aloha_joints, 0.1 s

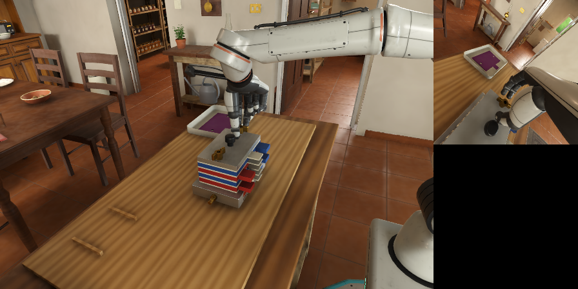R joints -8 8 90 -68 99 63, 600 -61 172, 0 0 -100, 17 -99 0, 50, tips 21 31 177, 34 102 178, 9 102 178, -14 57 92, -30 56 82. Torso joints 379. Base. Camera 302 627 566, 41 -75 -52, -89 -46 -5
[-0.134, 0.140, 1.574, -1.183, 1.725, 1.102, 0.37, 0.021, 0.031, 0.177, 0.034, 0.102, 0.178, 0.009, 0.102, 0.178, -0.014, 0.057, 0.092, -0.030, 0.056, 0.082, 0.379, 0.000, 0.000, 0.000]

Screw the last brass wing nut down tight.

[-0.134, 0.140, 1.575, -1.183, 1.725, 1.102, 0.37, 0.021, 0.031, 0.177, 0.034, 0.102, 0.178, 0.009, 0.102, 0.178, -0.014, 0.057, 0.093, -0.030, 0.056, 0.085, 0.379, 0.000, 0.000, -0.001]
